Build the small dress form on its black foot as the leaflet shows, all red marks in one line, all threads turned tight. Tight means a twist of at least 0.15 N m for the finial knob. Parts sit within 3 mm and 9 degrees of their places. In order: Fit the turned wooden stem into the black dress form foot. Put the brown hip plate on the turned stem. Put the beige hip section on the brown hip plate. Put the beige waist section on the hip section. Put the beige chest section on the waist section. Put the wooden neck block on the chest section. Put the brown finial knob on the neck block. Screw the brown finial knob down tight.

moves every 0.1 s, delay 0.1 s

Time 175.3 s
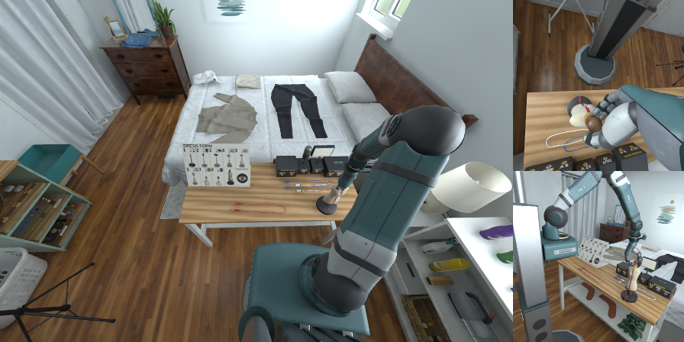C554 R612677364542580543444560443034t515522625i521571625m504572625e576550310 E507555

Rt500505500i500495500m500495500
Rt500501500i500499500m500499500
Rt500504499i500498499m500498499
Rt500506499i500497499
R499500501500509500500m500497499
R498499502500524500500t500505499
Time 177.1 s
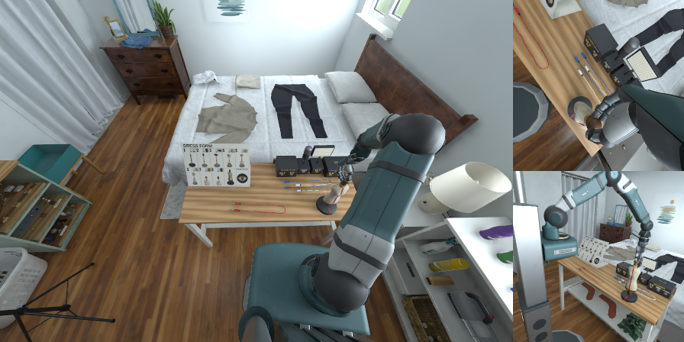C554 R612676366507580440490560579021t514528624i522563625m504565625e581559317 E507555

R507502497500559500500t501508498i499496499m500498499
R506502496500559500500t501506498i499497499
R505502494500559500500t501505499i500498500m500499500
R504502493500558500500t502504499i500499499
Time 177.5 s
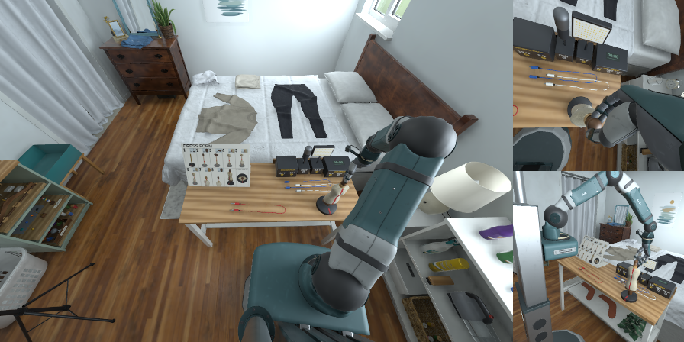C554 R613677366455580460560560553021t514528624i521563625m504565625e585558313 E507555

R503501492500558500500t502506499i500498500
R501501492500558500500t502506499
R499501492500559500500t501507498i499497499
R498502493500559501500t501506499
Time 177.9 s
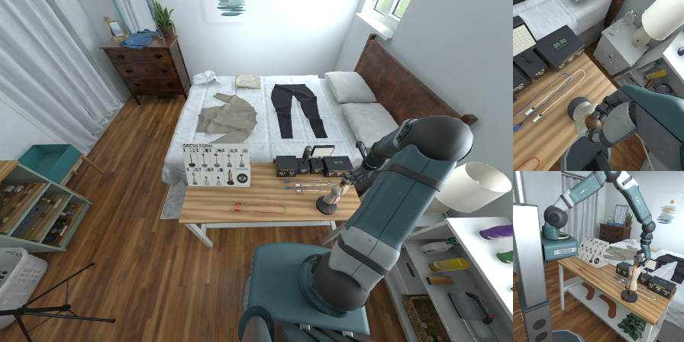C554 R614676365440580502580560498021t514528624i521563625m504565625e585555310 E507555

R496502493499558501500t501505499i500498499
R495502494499558501500
R494502496500559500500t501507498i500497499
R493502497500559500500
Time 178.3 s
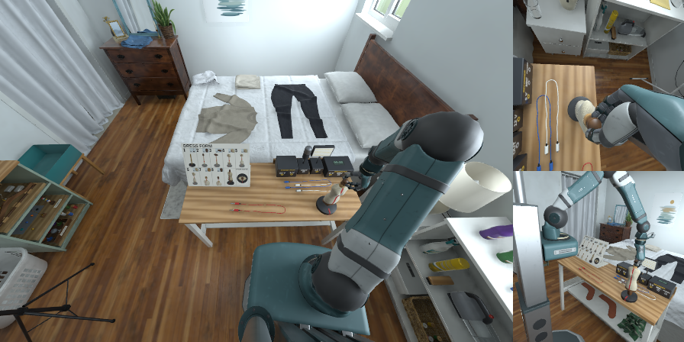C554 R614677364467580551543560433021t514528624i521563625m504565625e581551307 E507555

R493501499500556500500t502508498i499496499
R493502500499550501500t502509498i499495499
R495502501499536500500t502510498i499494499m500498500
R498502501500518500500t501510498
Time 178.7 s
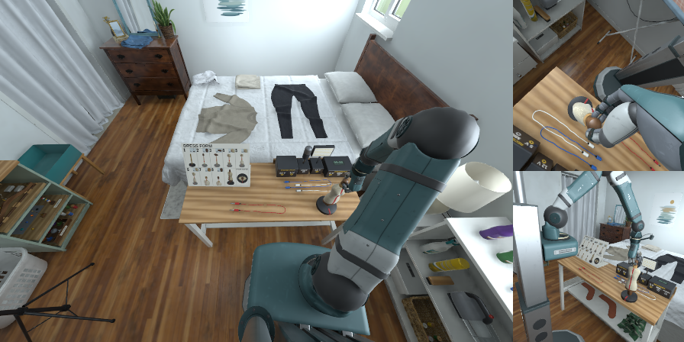C554 R613677363508580560490560421021t515528624i521563625m504565625e578549308 E507555

R499502501t501509498i500495498
Rt501507499i500496499m501499500
Rt501505499i500497499m501500500
R500500500500500500500i499498499
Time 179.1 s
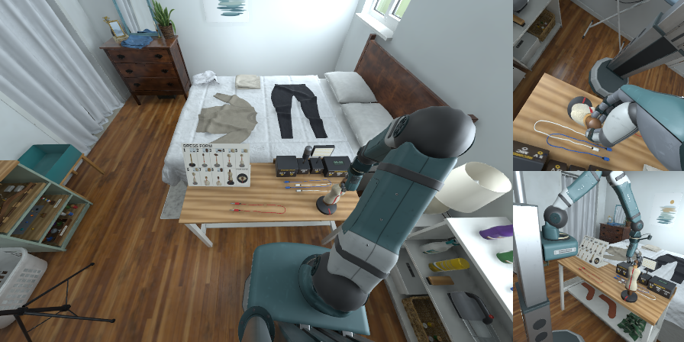C554 R613677363517580558477560423021t515528624i522563625m504565625e578549308 E507555

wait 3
R500501501t500503499i500498500
Rt500501500i500499500
R500502501500499500500t500498500i500502500m500502500
Rt500496500i500504500m500504500
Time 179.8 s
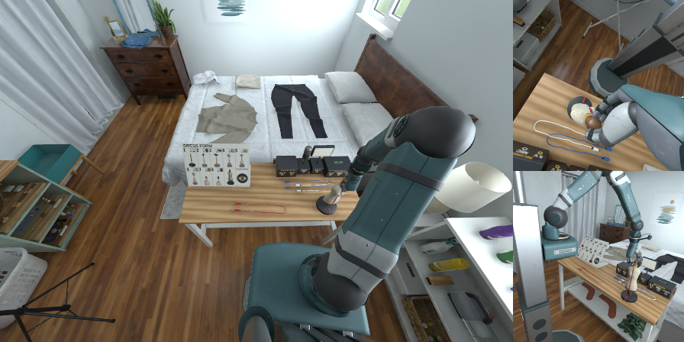C554 R613677363517580558477560423023t515527624i521564625m504565625e578549308 E507555

Rt500494500i500507500m500507500
Rt500494500m500507500
Rt500496500i500504500
Rt500499500m500501500
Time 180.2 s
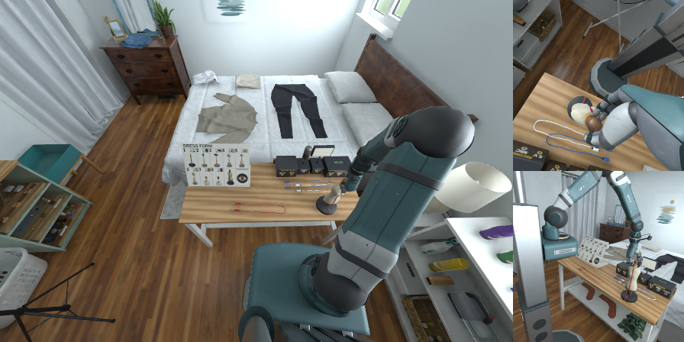C554 R613677363517580558477560423036t515521624i521571625m504573625e578550308 E507555

hold
hold
R501500500500494500500
R503500500500479500500i500501500
R504500501500463500500
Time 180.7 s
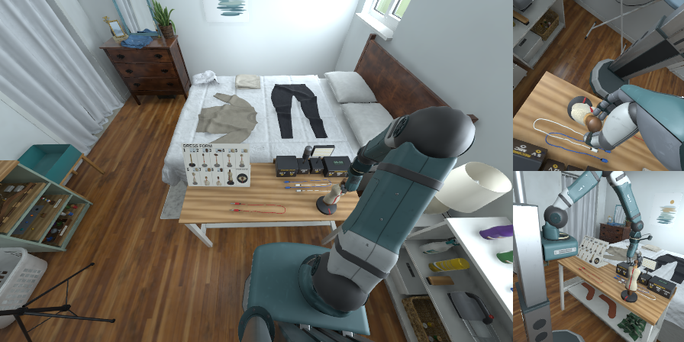C554 R613677364509580559488560421036t515521624i521572625m504573625e578550308 E507555

R506500501500451500500
R506500502500444500500
R506500504500442500500
R504500505500442500500
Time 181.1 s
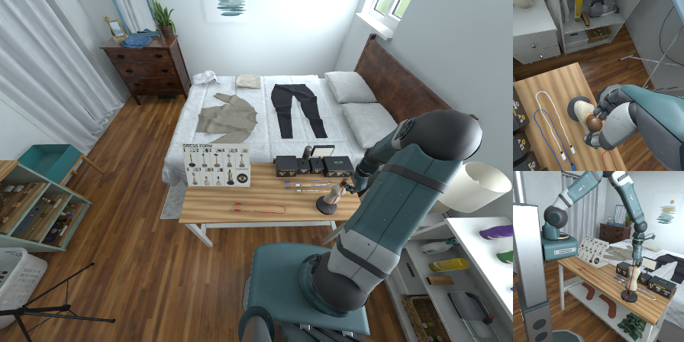C554 R614677364465580548547560435036t515521624i521572625m504573625e582551308 E507555

R503500506501441500500
R502500506501441500500
R501499507501442500500
R499500507500442500500
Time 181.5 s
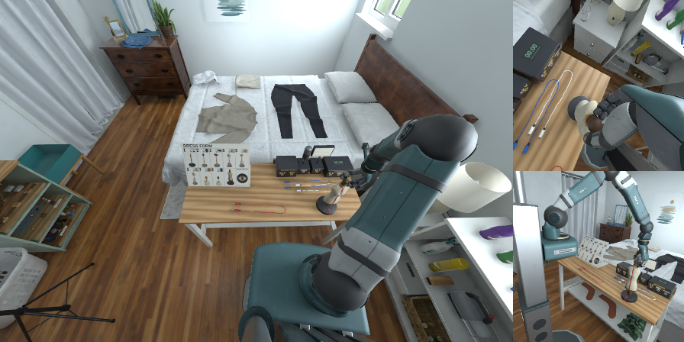C554 R614677365440580505580560493036t515521624i521573625m504573625e585555310 E507555

R497500507500441500500
R496500505500441500500
R495500504501442500500
R494500503501442500500
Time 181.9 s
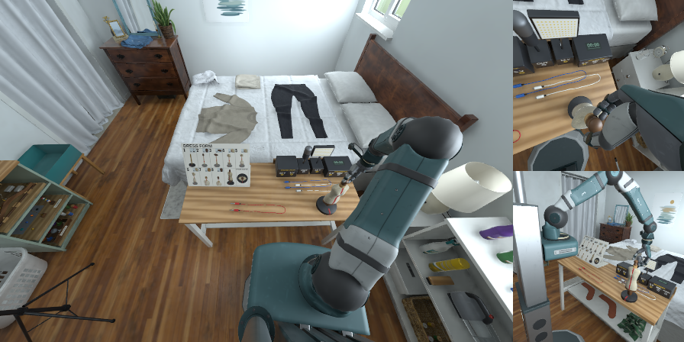C554 R613677366453580462562560550036t515521624i521573625m504573625e585558313 E507555

R494500503500442500500
R493500501500441500500
R493500499500441500500
R494499498500442500500
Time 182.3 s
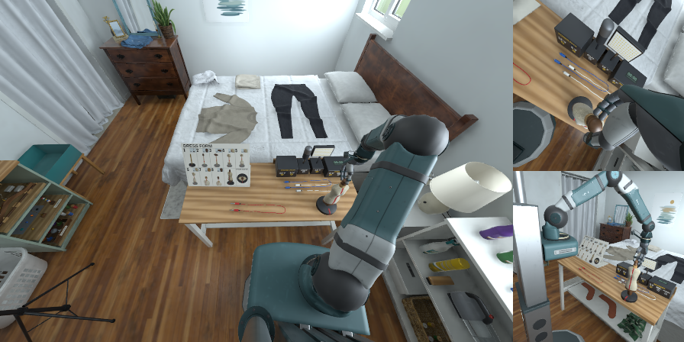C554 R612677366505580440494560580036t515521624i521573625m504573625e581559316 E507555

R495500496500442500500
R495500495500442500500
R496500495499442500500
R497500494499442500500
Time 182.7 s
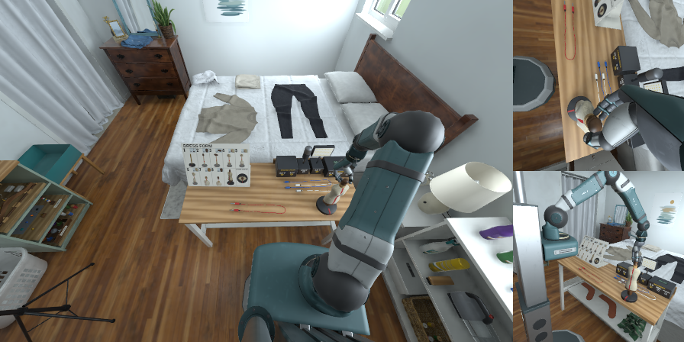C554 R612677365548580464436560548036t515521624i521573625m504573625e578557316 E507555

R499500494500441500500
R500500493500441500500
R502499493500442500500
R503499494499444500500
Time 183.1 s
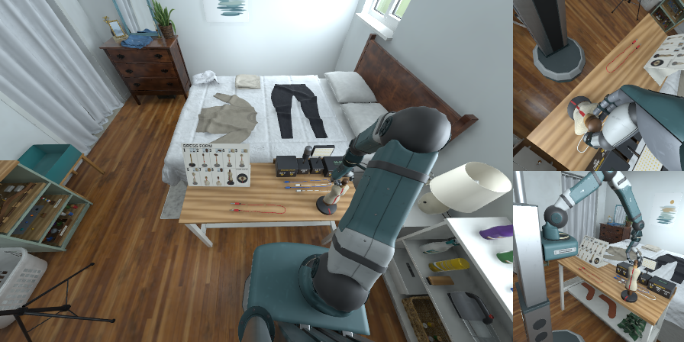C554 R612677364560580507421560491036t515521624i521573625m504573625e576553314 E507555

R504500495499448500500
R503501497500459500500
R502500499500479500500
hold
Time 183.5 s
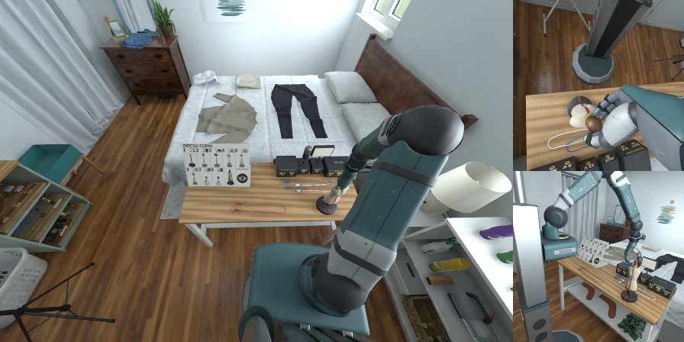C554 R612677364543580543443560444036t515521624i521573625m504573625e576551310 E507555

hold
R500500500500500500500t500504500i500498500m500497500
Rt500505500i500496500m500496500
Rt500505500m500496500
Rt500504500i500496500m500496500
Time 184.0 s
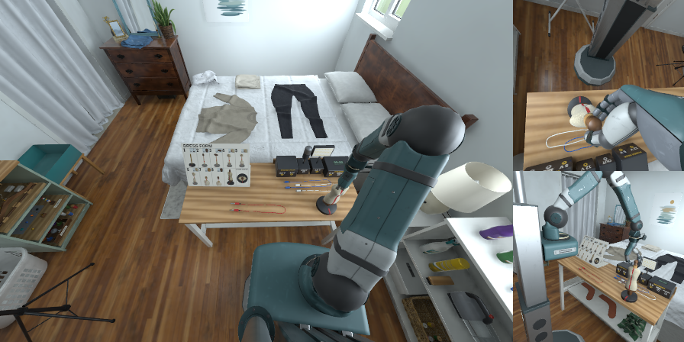C554 R612677363542580543444560443028t515526624i521568625m504569625e576550310 E507555

Rt500503500i500496500m500501500
Rt500499500m500501500
Rt500503499i500501500m500499499
Rt501507498i500499499m500497499
R500500500500501500500t500505499
R498500501500513500500i500499500m500498500
R497500503500529500500t500504499
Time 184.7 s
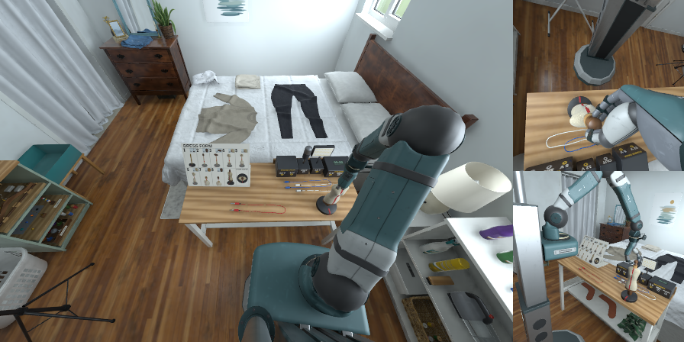C554 R612677364545580540440560447025t515527624i521566624m504569625e576550310 E507555

R497500505500544500500
R497500506500553500500t501505499i500499500m500499500
R498501506500557500500t501506499i500498500
R499501506500558500500t501506499m500498500
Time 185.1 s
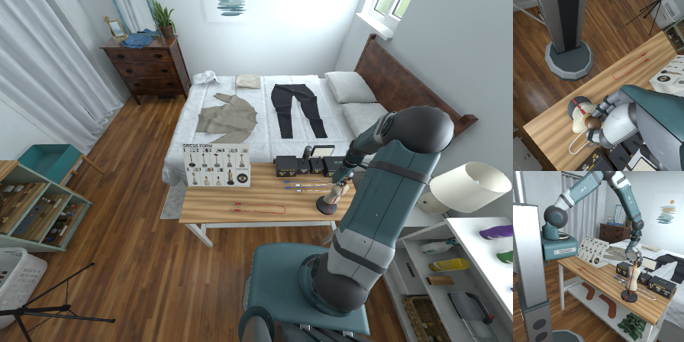C554 R612677364560580506421560491024t514528624i521566625m504567625e575552313 E507555

R501501506500559500500i500497499
R502501506500559500500t502508499i500497499m500498500
R503501505500559500500t503509498i500496499m500498499
R504501504500558500500t503510498m500497499
